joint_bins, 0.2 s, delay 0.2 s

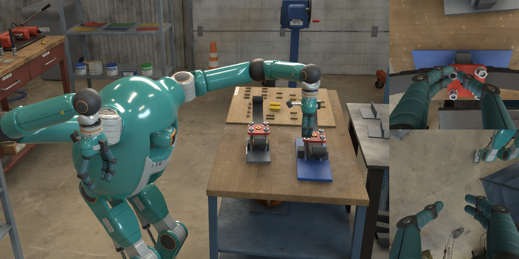R joints 115 136 -63 122 121 -108 -71, 267 -460 233, 0 0 -100, 0 100 0, 40, tips 0 -29 145, 12 28 146, -12 28 146. L joints 108 72 -64 78 -85 101 141, 589 322 130, 0 0 -100, -34 94 0, 6, tips 0 13 145, 12 -9 146, -12 -11 146. Torso joints 384. Base. Camera 1116 -1247 886, -50 76 -41, 84 54 -4

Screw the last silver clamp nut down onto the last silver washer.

128 128 128 128 128 128 128 82 128 128 128 128 128 128 128 128 128 127 126 130 127 126 130 48 0 128 128 128 128 128 128 128 128 128 128 128 128 128
